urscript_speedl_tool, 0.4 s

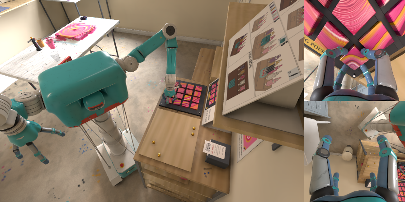R -422 513 238, 1 100 1, 83 -1 56, 126, tips 0 -73 123, 72 0 123, 0 72 123, -72 0 123. L 95 899 765, 0 100 1, 94 0 -35, 45, tips 0 29 123, 29 0 123, 0 -29 122, -29 0 122. Base. Camera 1781, -3 76 64, 100 4 0

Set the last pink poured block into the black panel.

speedl(in_tool([0.000, 0.000, 0.000, 0.00, 0.00, 0.00]), a=5) # right
rq_move(0) # right
set_thumb([0.000, 0.000, 0.000]) # right
set_index([0.000, 0.000, 0.000]) # right
set_middle([0.000, 0.000, 0.000]) # right
set_ring([0.000, 0.000, 0.000]) # right
speedl(in_tool([0.000, 0.000, 0.000, 0.00, 0.00, 0.00]), a=5) # left
rq_move(160) # left
set_thumb([0.000, 0.026, 0.006]) # left
set_index([0.035, 0.000, 0.011]) # left
set_middle([0.000, -0.035, 0.010]) # left
set_ring([-0.033, 0.000, 0.009]) # left
set_base([0.000, 0.000, 0.000])
